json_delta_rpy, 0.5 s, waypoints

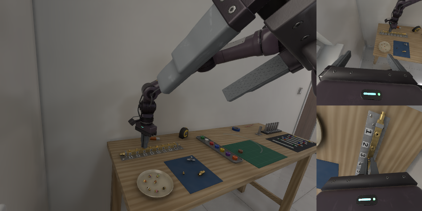R 438 -540 42, -1 0 -100, 53 -85 0, 8. L 495 -24 414, 30 -68 -67, -94 -32 -9, 110. Camera 601 123 425, -30 -93 -23, -95 28 11

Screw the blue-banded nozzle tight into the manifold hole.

{"right": {"position": {"x": 0.7, "y": -0.2, "z": -0.4}, "rotation": {"roll": -0.3, "pitch": -0.5, "yaw": -62.7}, "grip": 0.00}, "left": {"position": {"x": 0.1, "y": -0.1, "z": 0.0}, "rotation": {"roll": -0.1, "pitch": -0.1, "yaw": 0.0}}}
